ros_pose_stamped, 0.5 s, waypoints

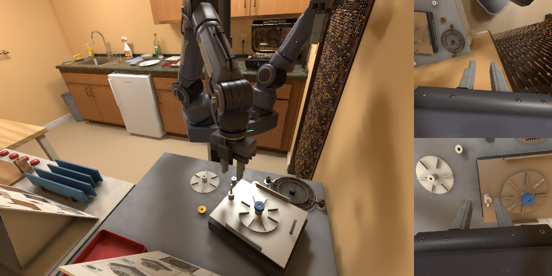R 516 -151 157, 0 0 -100, 80 60 0, 38. L 354 159 453, 0 0 -100, -61 79 0, 24. Base. Camera 884 -286 539, -82 15 -56, 22 97 -6
right_pose: {position: {x: 0.5157, y: -0.1513, z: 0.1572}, orientation: {x: -0.445, y: -0.896, z: 0.000, w: 0.001}}
right_gripper: {position: 0.0378}
left_pose: {position: {x: 0.3543, y: 0.1587, z: 0.4526}, orientation: {x: 0.321, y: -0.947, z: -0.002, w: 0.001}}
left_gripper: {position: 0.0242}
base: {forward: 0.0000, left: 0.0000, turn_left: 0.000}

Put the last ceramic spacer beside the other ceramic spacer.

right_pose: {position: {x: 0.5343, y: -0.1597, z: 0.1572}, orientation: {x: -0.442, y: -0.897, z: -0.003, w: 0.000}}
left_pose: {position: {x: 0.3535, y: 0.1585, z: 0.4523}, orientation: {x: 0.321, y: -0.947, z: -0.002, w: 0.001}}
base: {forward: 0.0000, left: -0.0001, turn_left: 0.000}
